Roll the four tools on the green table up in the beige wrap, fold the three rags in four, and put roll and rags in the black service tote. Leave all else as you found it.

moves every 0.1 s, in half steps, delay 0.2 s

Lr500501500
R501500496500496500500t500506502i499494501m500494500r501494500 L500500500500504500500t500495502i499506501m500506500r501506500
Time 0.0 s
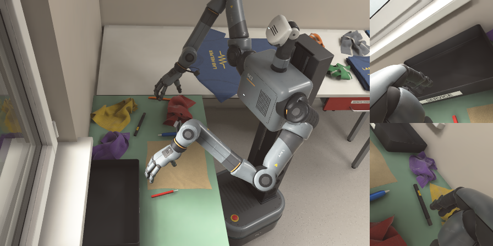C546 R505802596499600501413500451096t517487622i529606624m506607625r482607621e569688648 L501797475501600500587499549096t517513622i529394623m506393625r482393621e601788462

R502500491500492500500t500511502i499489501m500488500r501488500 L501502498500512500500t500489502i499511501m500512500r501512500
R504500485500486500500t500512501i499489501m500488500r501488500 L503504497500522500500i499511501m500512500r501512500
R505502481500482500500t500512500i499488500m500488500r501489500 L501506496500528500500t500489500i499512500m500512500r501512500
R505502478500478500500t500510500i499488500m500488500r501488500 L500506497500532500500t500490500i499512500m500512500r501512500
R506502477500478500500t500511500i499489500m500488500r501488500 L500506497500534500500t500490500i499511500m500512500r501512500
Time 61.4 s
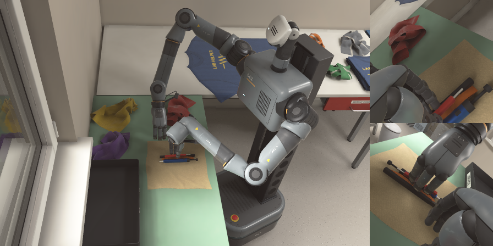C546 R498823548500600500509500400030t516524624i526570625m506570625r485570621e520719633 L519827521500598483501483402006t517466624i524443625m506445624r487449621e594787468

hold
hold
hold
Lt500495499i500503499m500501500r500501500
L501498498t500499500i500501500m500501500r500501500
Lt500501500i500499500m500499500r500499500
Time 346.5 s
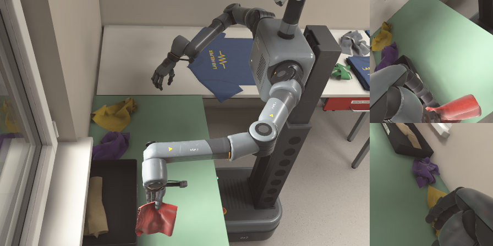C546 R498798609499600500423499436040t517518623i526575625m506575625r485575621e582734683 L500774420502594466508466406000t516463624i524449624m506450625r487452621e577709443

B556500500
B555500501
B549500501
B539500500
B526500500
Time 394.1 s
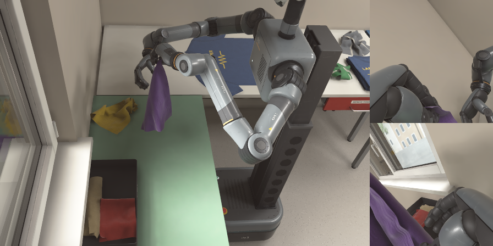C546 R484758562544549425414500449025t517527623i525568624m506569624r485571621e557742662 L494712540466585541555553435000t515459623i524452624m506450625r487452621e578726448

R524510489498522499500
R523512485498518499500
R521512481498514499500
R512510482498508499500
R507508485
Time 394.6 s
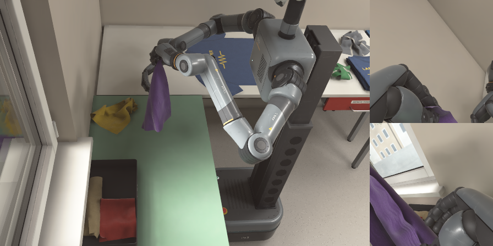C546 R489761559528548417405500468029t517524623i526570625m506570625r485571621e565742669 L494712540466585541555553435000t515459623i524452624m506450625r487452621e578726448

R502504491
R500502497
hold
hold
hold
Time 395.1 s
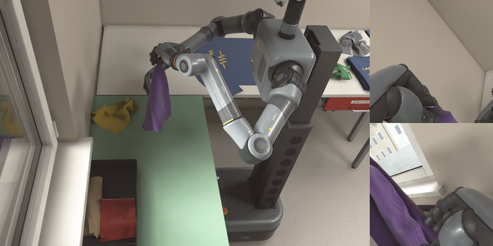C546 R491763555526547416404500471029t517524623i526570625m506570625r485571621e566745668 L494712540466585541555553435000t515459623i524452624m506450625r487452621e578726448

hold
hold
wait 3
R503502497
R502504494
R503508490
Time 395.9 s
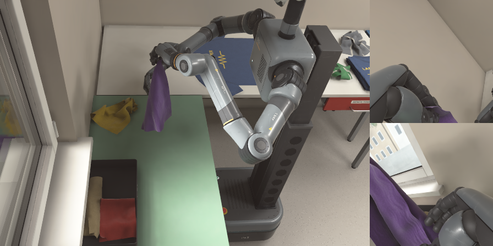C546 R491763555526547416404500471029t517524623i526570625m506570625r485571621e566745668 L494712540466585541555553435000t515459623i524452624m506450625r487452621e578726448

R503510487
R504510485
R504510485
R506510487
R506510487
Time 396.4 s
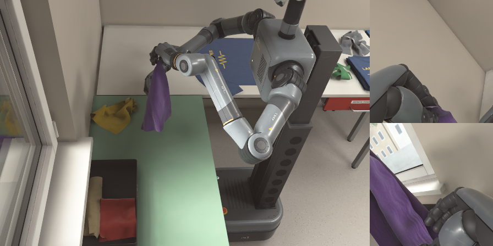C546 R492765552526547416404500471029t517524623i526570625m506570625r485571621e566747666 L494712540466585541555553435000t515459623i524452624m506450625r487452621e578726448

R504510485
R503510487
R503506490499500502500
R502504494
hold
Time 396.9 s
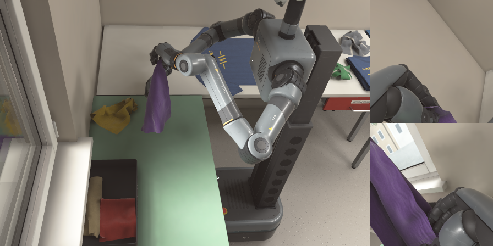C546 R493768549526547416404500471029t517524623i526570625m506570625r485571621e566750663 L494712540466585541555553435000t515459623i524452624m506450625r487452621e578726448

hold
R501500498
hold
hold
hold
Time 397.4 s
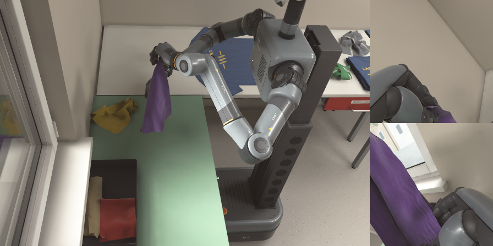C546 R493768548525547415404499471029t517524623i526570625m506570625r485571621e566750662 L494712540466585541555553435000t515459623i524452624m506450625r487452621e578726448

hold
hold
hold
hold
hold
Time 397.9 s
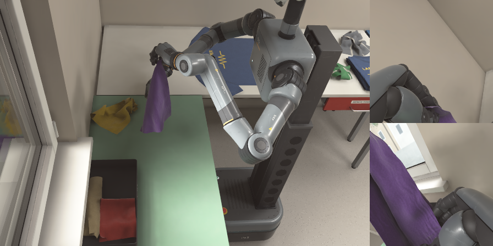C546 R493768548526547415404499471029t517524623i526570625m506570625r485571621e566751662 L494712540466585541555553435000t515459623i524452624m506450625r487452621e578726448

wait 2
Rt500501500i500498500m500498500r500498500
Rt500505500i499494500m500495500r500495500
Rm500494500
Ri499494500m500494500r500495500
Rt500503500i499494500m500494500r500495500
Rt500503500i499494500m500494500r500495500
Rt500504500i499494500m500494500r500495500
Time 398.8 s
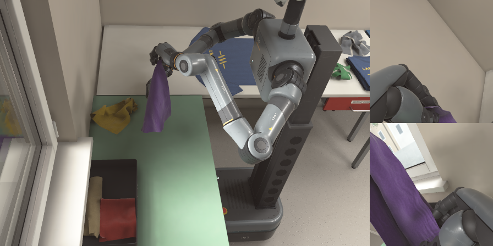C546 R493768548526547415404499471018t517529623i525563625m506563625r486565621e566751662 L494712540466585541555553435000t515459623i524452624m506450625r487452621e578726448

Rt500504500i499493499m500494499r500495500
Rt500504500i499493499m500494499r500495500
Rt500504500i499494500m500495500r500495500
Rt500504500i500496500m500496500r500495500
Rt500504500i500495499m500495500r500495500
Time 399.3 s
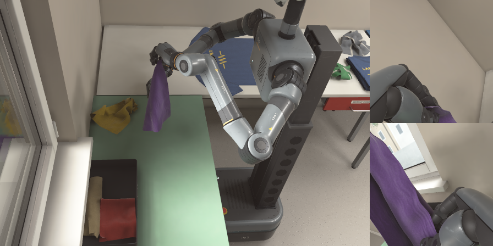C546 R493768548526547415404499471003t517534623i524553624m506554624r487557621e566751662 L494712540466585541555553435000t515459623i524452624m506450625r487452621e578726448

Rt500505500m500495500r500495500
Rt500506500r500495500
Rt500507500r500496500
Rt501512496i499493497m500496498
Rt503524490i499485494m500492496
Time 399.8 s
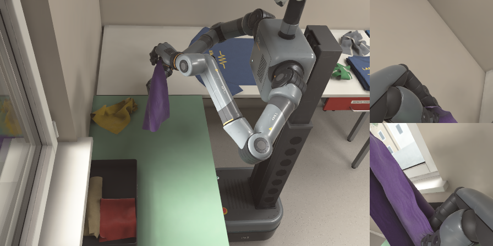C546 R493768548526547415404499471000t517536624i524551625m506549625r487550621e566751662 L494712540466585541555553435000t515459623i524452624m506450625r487452621e578726448

Rt505534483i498479490m500489493
Rm500489494r500499500
hold
hold
hold
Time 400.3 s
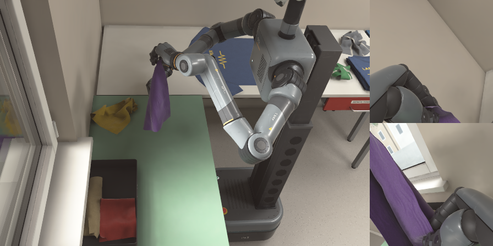C546 R493768548526547415404499471000t515539624i524548624m506548625r487547621e566751662 L494712540466585541555553435000t515459623i524452624m506450625r487452621e578726448

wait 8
R499496507506502502500 L498502496500496497500
R497490516512504505500 L495504493502492494500
R494486523516506508500 L495504491506488492500
R491482526520508511500 L493504489508486491500
R493480528521510509500 L492506488508484491500
R493482528521510509500 L492506488506482489500
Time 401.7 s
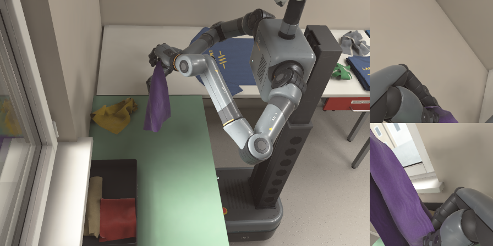C546 R492767551522554419404498473000t515540624i524548624m506548625r487547621e567750664 L493713539467585541560552440000t515459623i524452624m506450625r487452621e578726447

R492482529522508511500 L493506486506482489500
R492482529522508511500 L492504488508482491500
R493480525522508511500 L492508488508484491500
R492478522522508511500 L493510489509484492500
R491478521521508512500 L492510488511482493500
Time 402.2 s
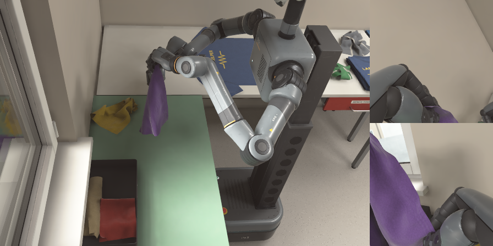C546 R490762559509571430402494481000t515540623i524548624m506548625r487547621e567747666 L491714536468585541574550454000t515459623i524451624m506451625r487452621e579728447

R492478519521508512500 L492510488511482493500
R492476519521506512500 L492512488511484493500
R491476521522506511500 L490512490511484493500
R490476518522508511500 L490512490512484492500
R490478518521508512500 L492514488512484492500
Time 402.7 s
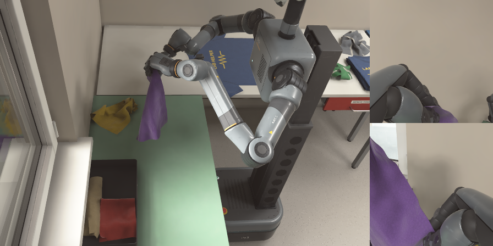C546 R487757566496584445402486486000t515540623i524548624m506548625r487547621e564743668 L489717533467584544583548471000t515459623i524451624m506451624r487452621e581732448

R489476520523508513500 L492512488511482493500
R491476521524508512500 L492510488511482493500
R492476519522506511500 L493512489512484492500
R492478516521506512500e483474499 L492512491512484492500
R490478512521506512500 L492514491511484493500
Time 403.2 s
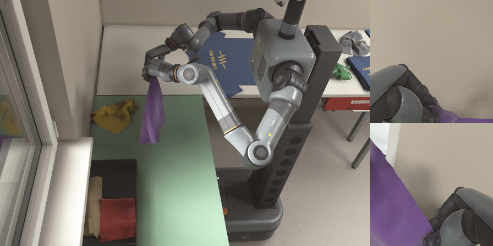C546 R484750572483592465403478490000t515540623i524548624m506548625r487547621e560738667 L486720530466581548589544489000t515459623i524451624m506451624r487452621e582737450

R490476510522504511500 L492516491511484496500
R489474507524504512500 L494518492510484498500
R489472504524504512500 L494518492510484498500
R490474502522504511500 L492518494513486497500
R490474502522504511500 L492520494513486497500
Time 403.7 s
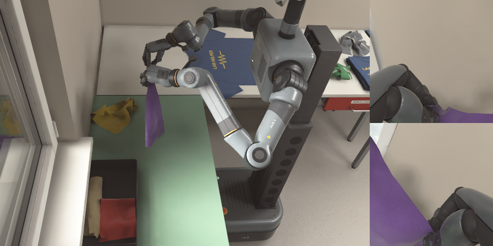C546 R481745576473595483405471489000t515540623i524548624m506548625r487547621e554732666 L484724527464578551592539505000t515459623i524451624m506451624r487452621e583743453

R490474502524502512500 L492520494511484499500
R489474504524502512500 L494518492511484499500
R491474505524504512500 L494518492513484497500
R492474504522504511500 L492518494511486496500
R493482502518502507500 L494514495507488498500
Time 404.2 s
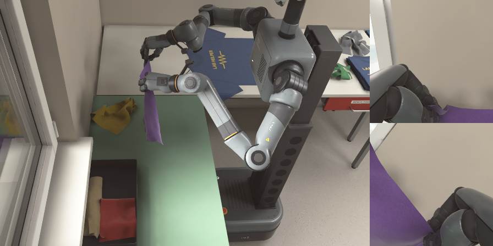C546 R477737577461592507409463484000t515541623i524548624m506548625r487547621e548726661 L482729525457573554590536524000t515459623i524451624m506451624r487452621e586750457

R494488501512502505500 L497508497506492499500
L500504500
R502498501502500501500
hold
hold
